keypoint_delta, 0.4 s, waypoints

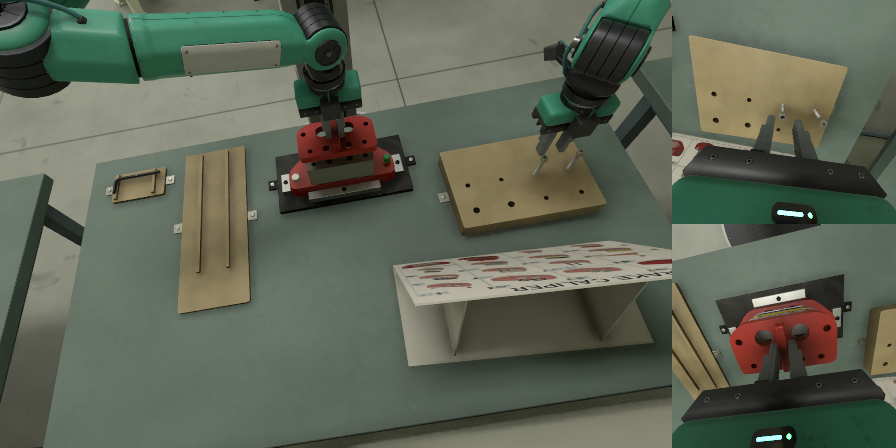R -69 585 505, 0 100 0, 99 0 13, 14. L 338 618 457, 0 100 0, 99 0 14, 27. Base. Camera 1541, -10 89 45, 99 11 0

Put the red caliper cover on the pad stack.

R500512500514501502487501498 L500500500 B500500500
